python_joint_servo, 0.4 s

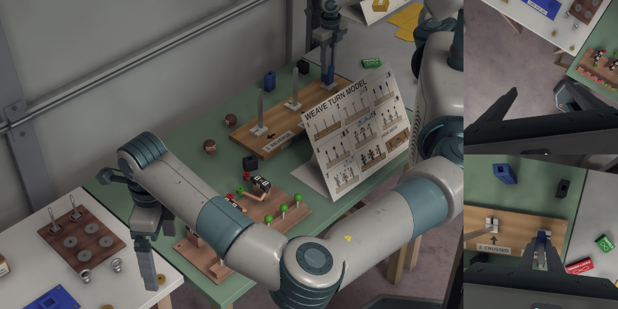R joints 70 98 -94 98 -90 66 37, 354 -702 105, 0 1 -100, -60 -80 0, 24. L joints 101 55 -84 87 -85 105 -148, 628 426 380, 0 0 -100, 0 -100 0, 128. Torso joints 780. Base. Camera 304 1227 1357, 16 -74 -65, -98 -17 -5
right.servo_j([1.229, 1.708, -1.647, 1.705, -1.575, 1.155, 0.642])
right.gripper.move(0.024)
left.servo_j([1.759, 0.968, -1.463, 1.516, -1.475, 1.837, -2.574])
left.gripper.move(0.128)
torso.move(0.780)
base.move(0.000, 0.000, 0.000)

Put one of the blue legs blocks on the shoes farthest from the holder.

right.servo_j([1.211, 1.695, -1.664, 1.692, -1.575, 1.120, 0.642])
right.gripper.move(0.036)
